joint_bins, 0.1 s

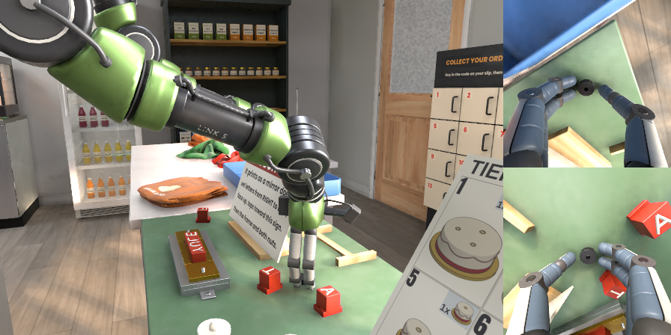R joints -17 11 58 41 -47 108, 504 -37 17, 0 0 -100, -41 -91 0, 33, tips 0 -25 145, 12 25 147, -12 24 146. L joints 21 13 54 41 -44 110, 542 342 17, 1 0 -100, 91 -42 0, 33, tips 0 26 146, 12 -24 146, -12 -25 146. Torso joints 803. Base. Camera 344 -605 328, 12 97 -21, 99 -12 -2

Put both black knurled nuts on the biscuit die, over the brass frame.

128 128 128 128 128 128 65 128 129 128 128 126 127 128 127 128 128 128 128 128 128 128 64 128 125 128 128 129 128 128 130 128 128 128 128 128
